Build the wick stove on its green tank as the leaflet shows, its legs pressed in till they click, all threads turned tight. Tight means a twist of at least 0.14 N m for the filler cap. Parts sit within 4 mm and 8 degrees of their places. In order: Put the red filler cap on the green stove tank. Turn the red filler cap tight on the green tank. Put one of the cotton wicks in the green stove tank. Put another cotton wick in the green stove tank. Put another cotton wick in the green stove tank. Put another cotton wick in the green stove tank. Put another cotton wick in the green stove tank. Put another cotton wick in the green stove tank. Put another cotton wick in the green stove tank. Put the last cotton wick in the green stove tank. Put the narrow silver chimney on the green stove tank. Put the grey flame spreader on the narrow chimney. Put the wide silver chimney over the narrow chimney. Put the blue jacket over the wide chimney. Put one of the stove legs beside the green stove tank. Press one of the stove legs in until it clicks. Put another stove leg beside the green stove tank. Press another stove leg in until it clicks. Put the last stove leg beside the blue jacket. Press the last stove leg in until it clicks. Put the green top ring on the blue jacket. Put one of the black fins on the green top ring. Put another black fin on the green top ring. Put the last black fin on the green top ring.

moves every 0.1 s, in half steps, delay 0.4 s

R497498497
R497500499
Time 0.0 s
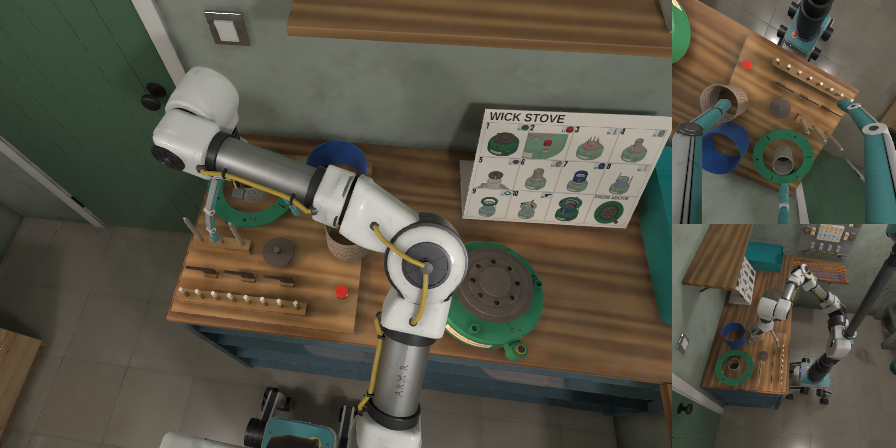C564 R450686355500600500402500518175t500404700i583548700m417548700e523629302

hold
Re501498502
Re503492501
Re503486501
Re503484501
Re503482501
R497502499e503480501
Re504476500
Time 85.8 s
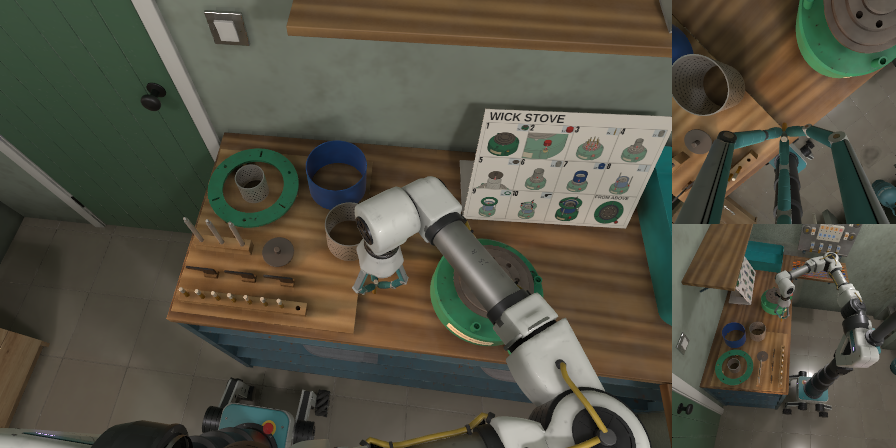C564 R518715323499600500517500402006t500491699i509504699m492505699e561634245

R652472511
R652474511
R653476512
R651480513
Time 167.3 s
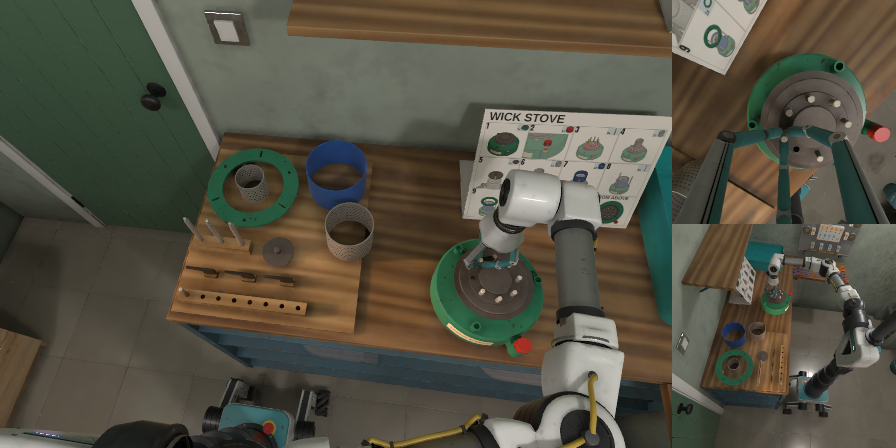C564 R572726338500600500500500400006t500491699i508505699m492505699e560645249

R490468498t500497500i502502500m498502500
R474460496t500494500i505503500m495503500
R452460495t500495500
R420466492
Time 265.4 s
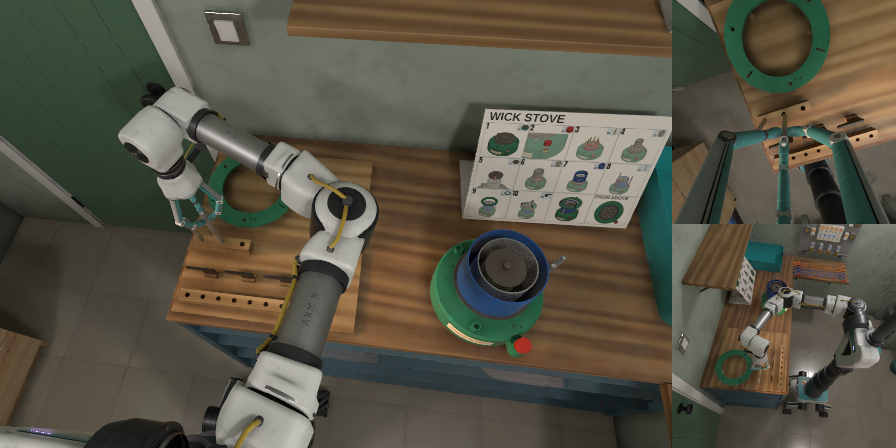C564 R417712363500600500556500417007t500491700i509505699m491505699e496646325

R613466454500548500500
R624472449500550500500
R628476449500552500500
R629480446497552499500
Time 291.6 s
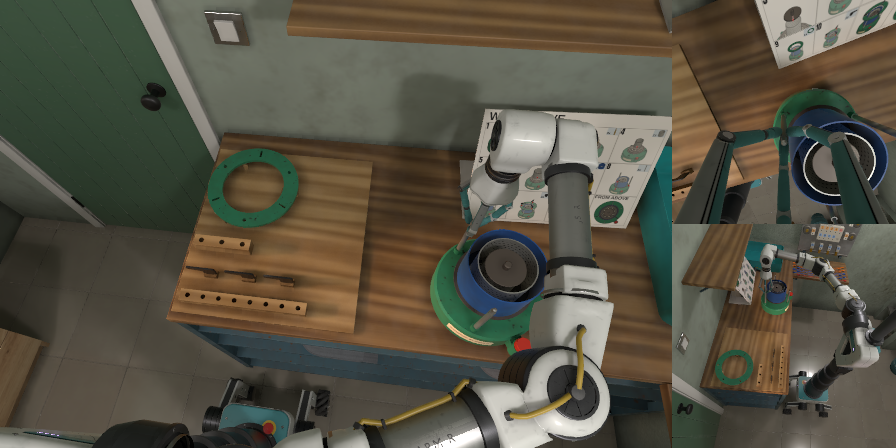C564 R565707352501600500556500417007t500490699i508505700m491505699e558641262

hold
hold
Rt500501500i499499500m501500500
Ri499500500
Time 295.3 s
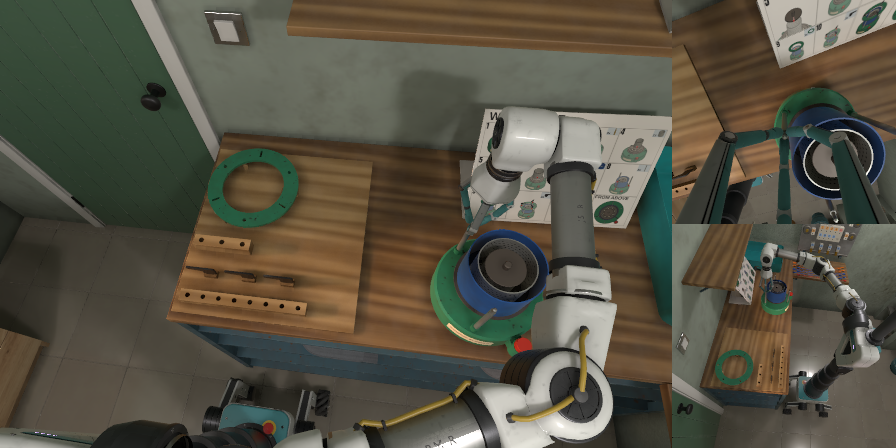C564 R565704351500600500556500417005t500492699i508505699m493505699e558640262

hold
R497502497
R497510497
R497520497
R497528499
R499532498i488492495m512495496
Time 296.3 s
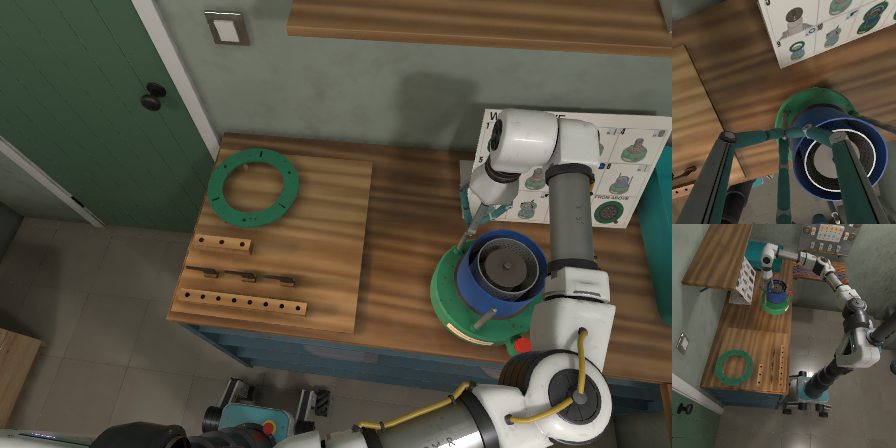C564 R564705351500600501556501417002t500493699i507504697m494503698e558640262

R501518497
R501508497
R501496497
R499486498
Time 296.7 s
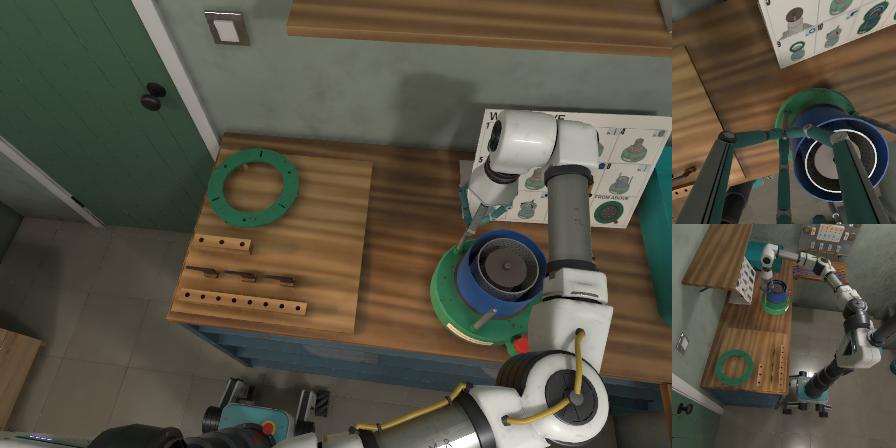C564 R564705351500600501556501417002t500493699i507505697m494503697e558641262

R499486498
R497486497
hold
Rm515494494
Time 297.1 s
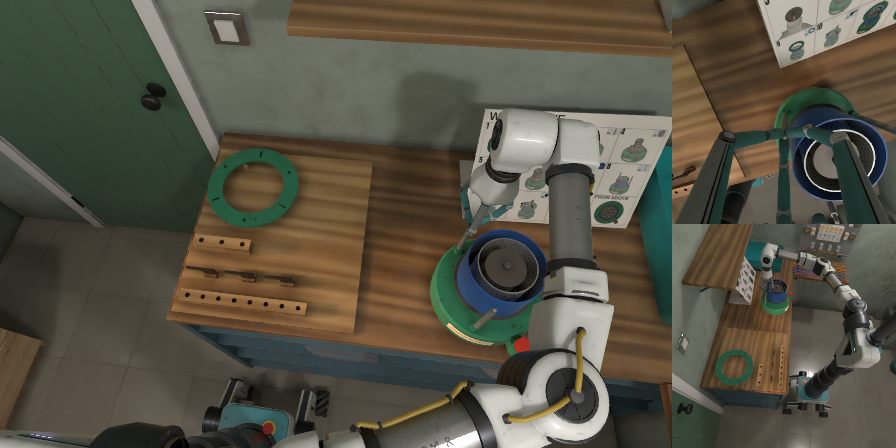C564 R564705351500600500556500417002t500493699i507505698m494503698e558640262

hold
hold
Rt500505498i494496497m508497497
Rt500499500i499500500m499500500
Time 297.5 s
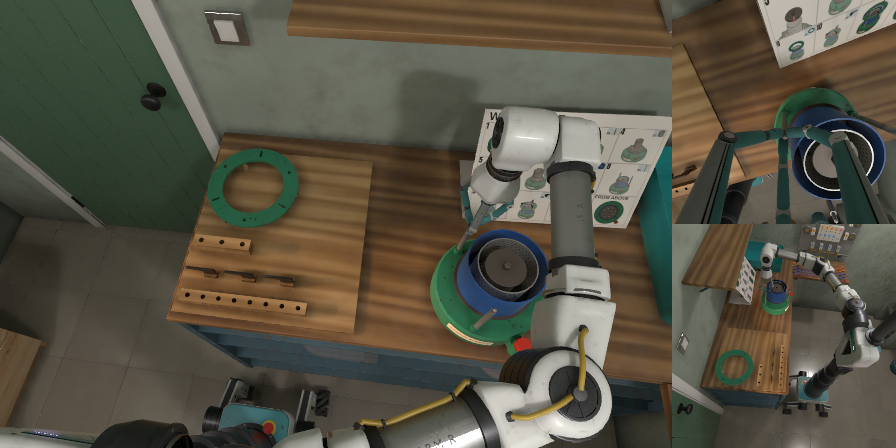C564 R564704351500600500556500417003t500493699i507505699m493503699e558640262

Ri501500500
Rt500498500i501501500m499501500
Rt500498500i502501500m499501500
Rt500497500i502501500m498502500
Rt500491500i507504500m493505500
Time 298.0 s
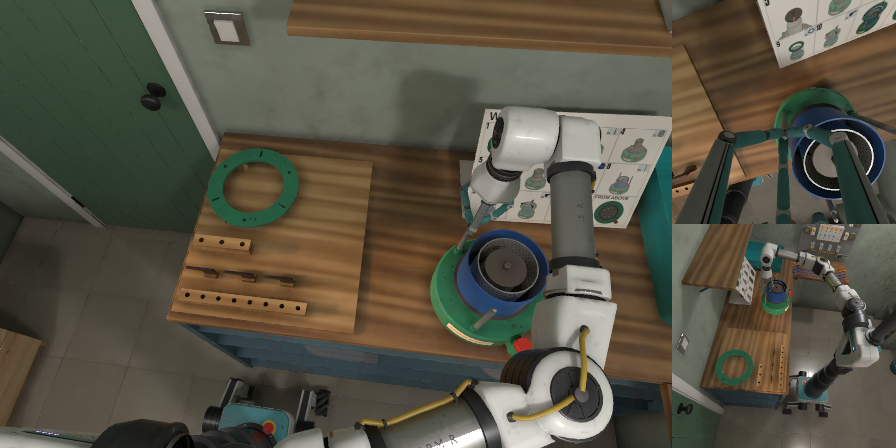C564 R564703351500600500556501417005t500492699i508506699m492503699e558640262

Rt500486500i512506500m488508500
Rt500483500i516508500m485510500
Rt500482500i516509500m484510500
Rt500482500i516509500m484509500
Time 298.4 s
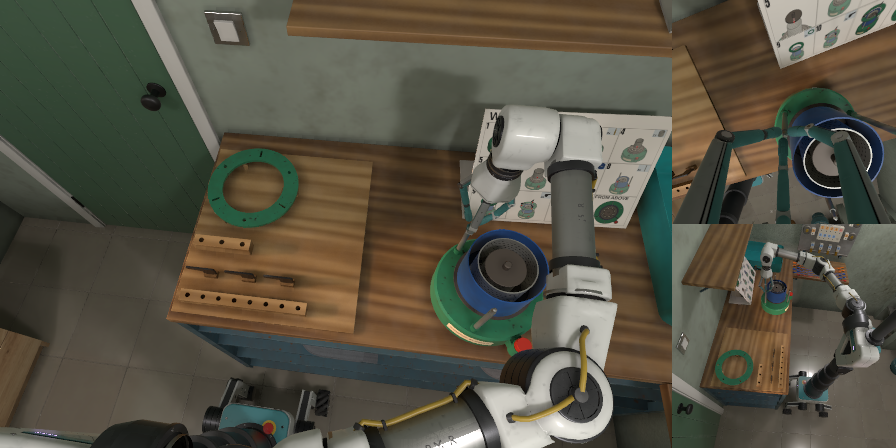C564 R564703351500600500556500417014t500487699i512508699m489505699e558640262

Rt500483500i516509500m485509500
Rt500483500i516509500m485509500
Rt500483500i516509500m485509500
Rt500483500i515509500m484509500
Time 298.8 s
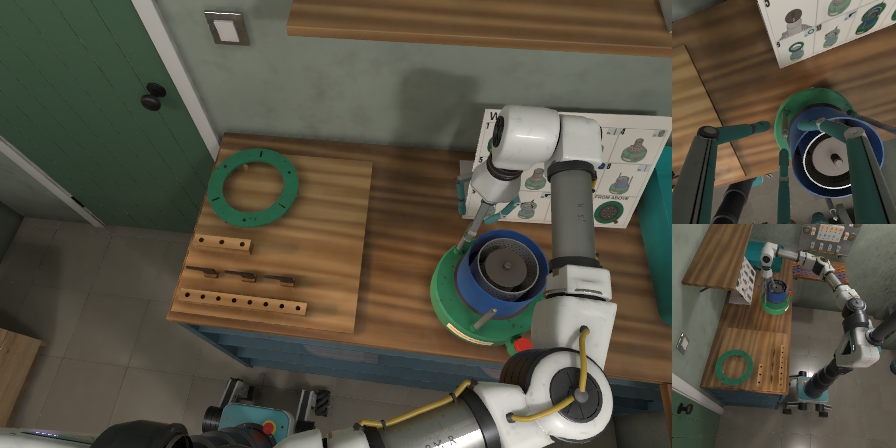C564 R564703351500600500556500417059t500464699i531518699m469517699e558640262

Rt500484500i514508500m485509500
Ri508505500
hold
hold
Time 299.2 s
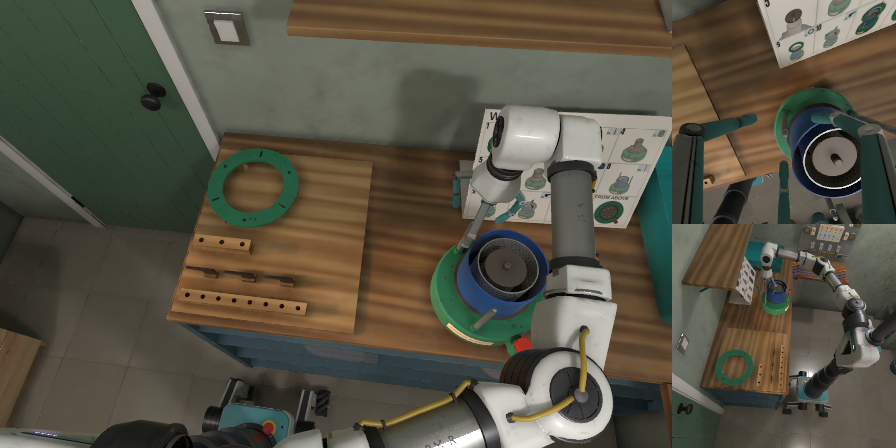C564 R564703351500600500556500417104t500442699i551530700m450529700e558640262

hold
R497486499
R497466499
R493448499500498500500
R483442501500494500500
R461448506499492498500
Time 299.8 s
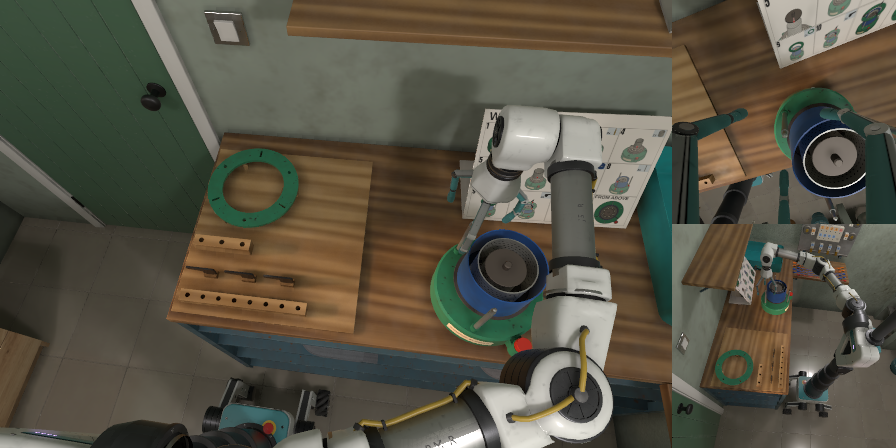C564 R564703351500600500556500417124t500431699i559534700m440535700e558640262

R434460514499488498500
R406474525499484498500e489492534
R381488532500480500500e484496542
R365504537500478500500e480502548
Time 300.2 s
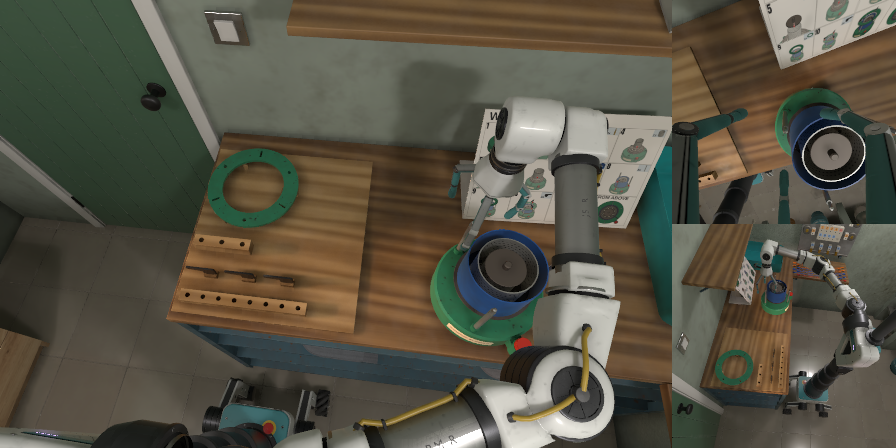C564 R563697352500600500558500418125t500431699i559534700m440535700e557638263

R356514541500478500500e475508557
R354524542500476500500e471510563
R353530544500476500500
R356534545501476502500
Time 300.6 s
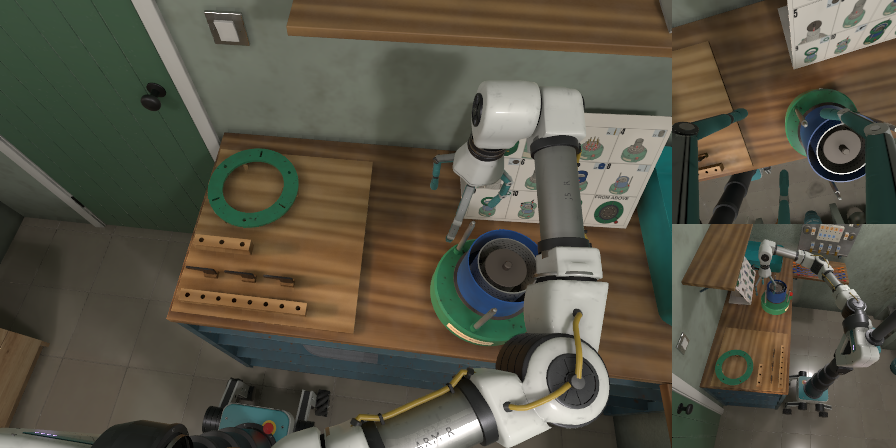C564 R550693356500600500564500423125t500431699i559534700m440535700e555637269

R357538547501476502500
R358544546501476502500
R359548548500476500500
R362550549500476500500
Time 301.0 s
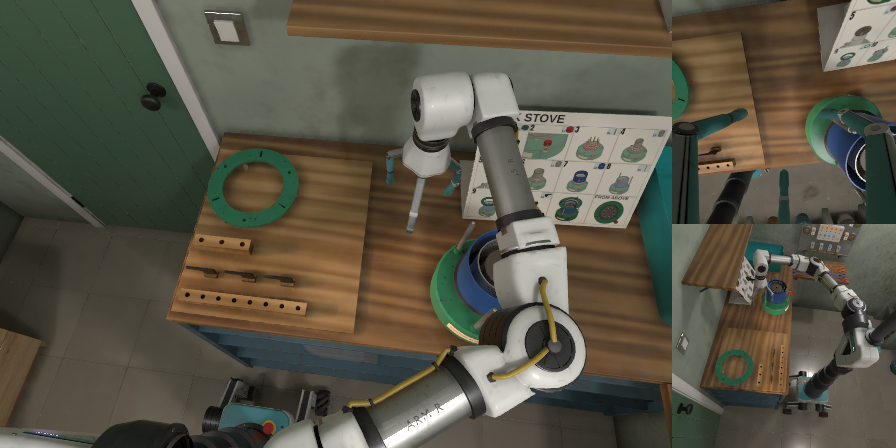C564 R529697363501600500573499432125t500431699i559534700m440535700e551638280

R363552551500478500500
R365554552501478502500
R368556553501476502500
R368560553501476502500
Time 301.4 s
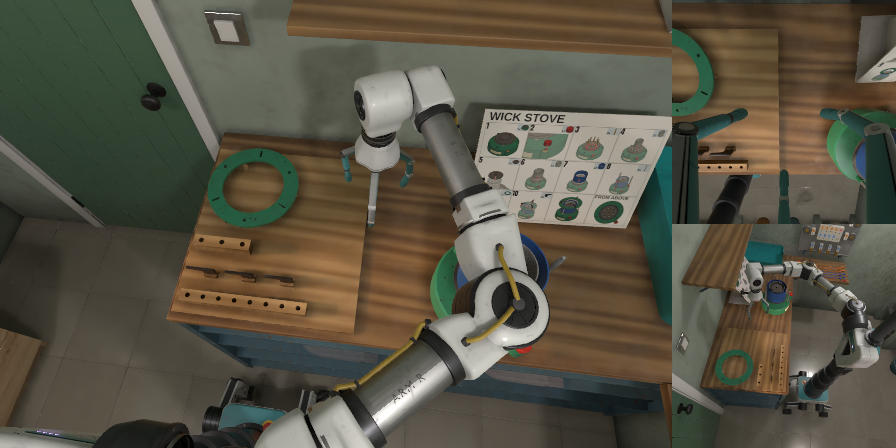C564 R508704371500600500581500442125t500431699i559534700m440535700e543642292

R371562554502476499500
R372564556502476499500
R372566556502476499500
R373568555502476499500
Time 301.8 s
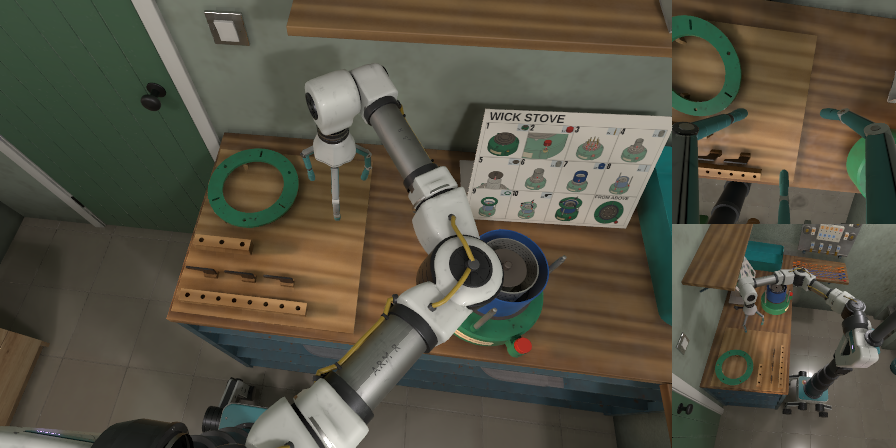C564 R488713379500600499588500452125t500431699i559534700m440535700e531646304

R376570556503476501500
R376570556503476501500
R375572554503476501500
R378570551502478499500
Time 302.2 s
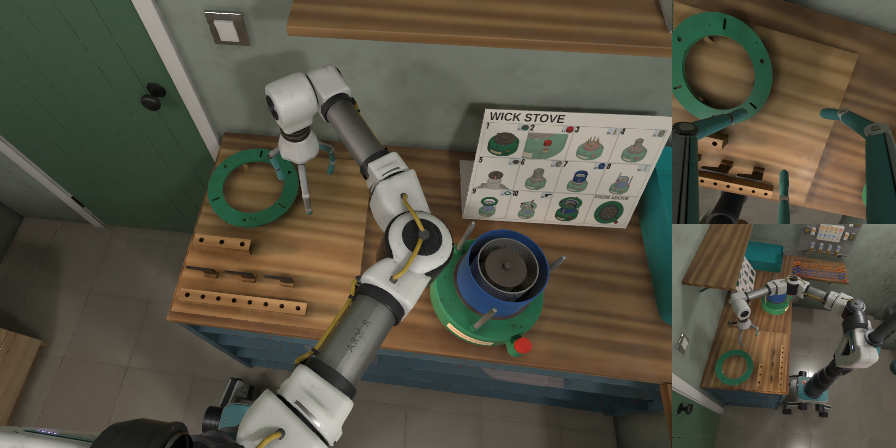C564 R469723388500600499593500463125t500431699i559534700m440535700e515650316

R381568547502478499500
R395560539502480499500
R415548530502484499500
R439532521503488501500
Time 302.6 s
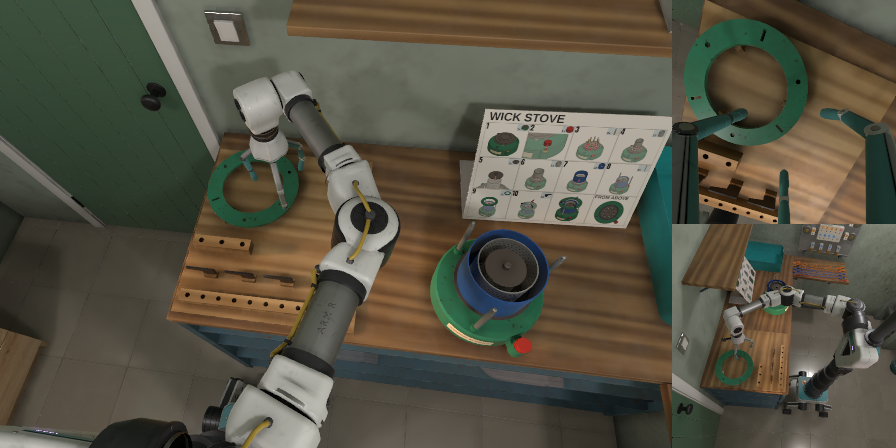C564 R451734398500600499597500475125t500431699i559534700m440535700e496655324

R464518512
R480508505
hold
hold
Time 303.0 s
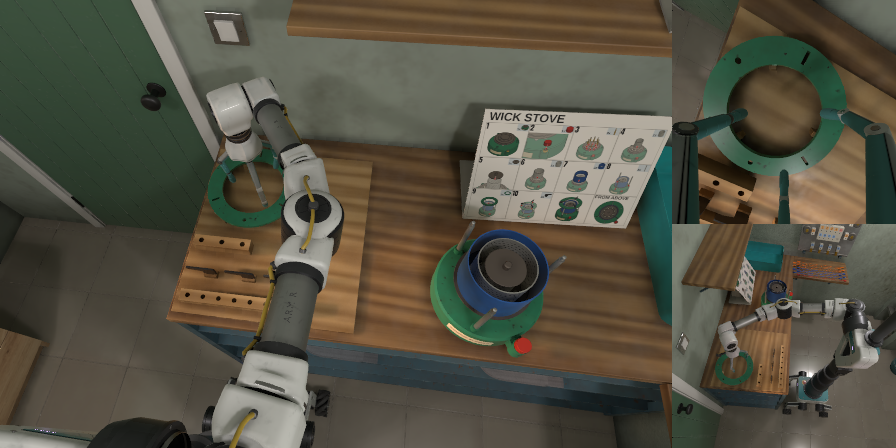C564 R435743404500600499599500485125t500431699i559534700m440535700e478658328

hold
hold
hold
hold
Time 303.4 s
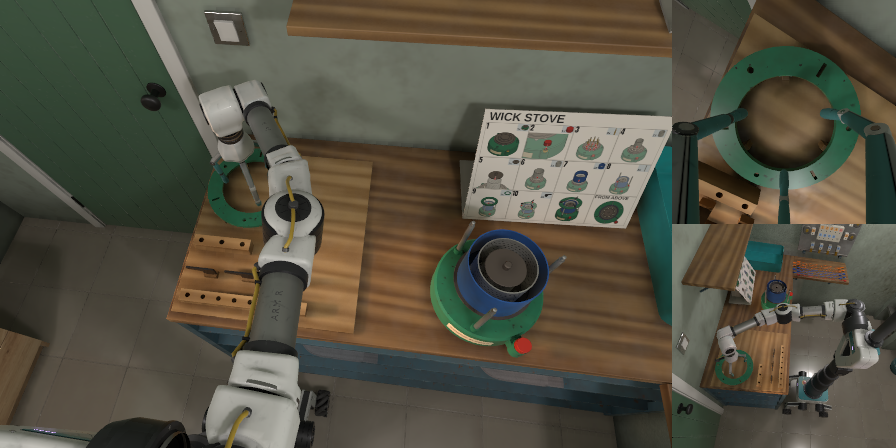C564 R432745406500600500599500487125t500431699i559534700m440535700e475659328

hold
R499498498
hold
hold
R498498496
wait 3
R500508500
R499518503
R500524504
R499526503
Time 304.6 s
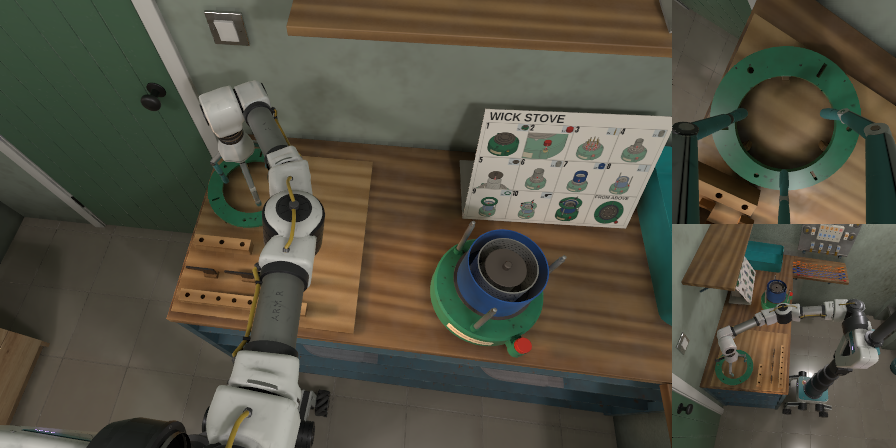C564 R432745406500600500599500487125t500431699i559534700m440535700e476659328

R498524501
R497522499
R498516496
R498508496
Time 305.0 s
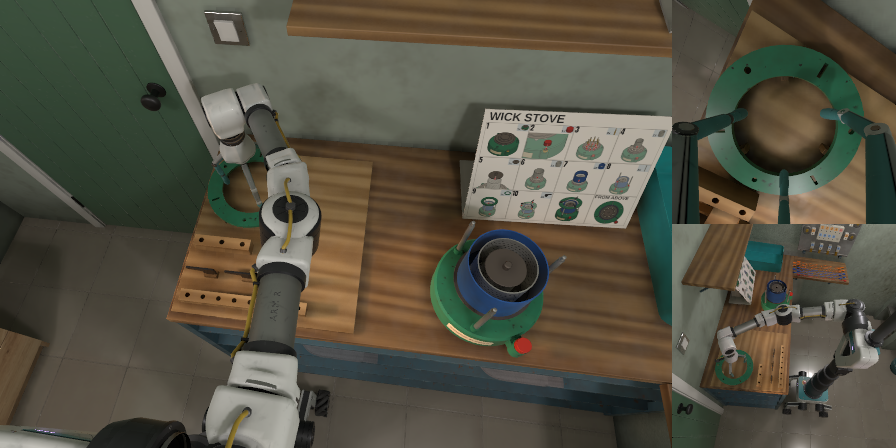C564 R432748406500600500599500487125t500431699i559534700m440535700e473660328

hold
hold
hold
Rt500495501i505503500m496502500
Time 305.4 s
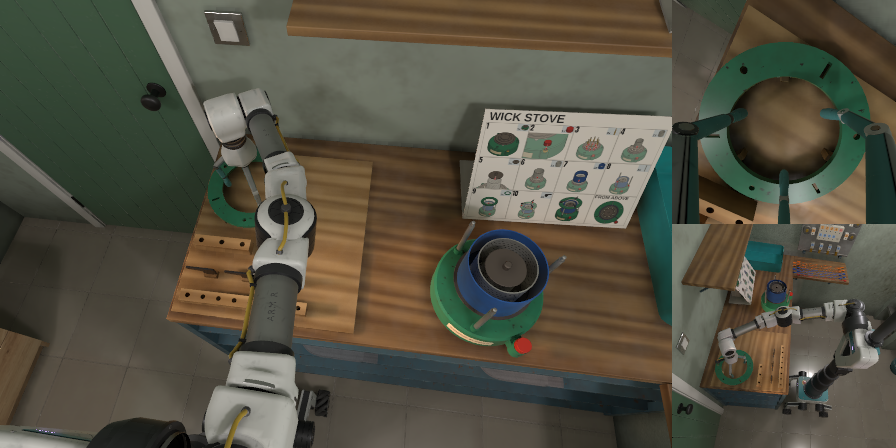C564 R432752406500600500599500487125t500431699i559534700m440535700e472662327

Rt500489501i510505500m491505500
Rt500485500i514508500m487508500
Rt500488500i511506500m489506500
Rt500492499m491505499
Rt500490498i509505498m489506498
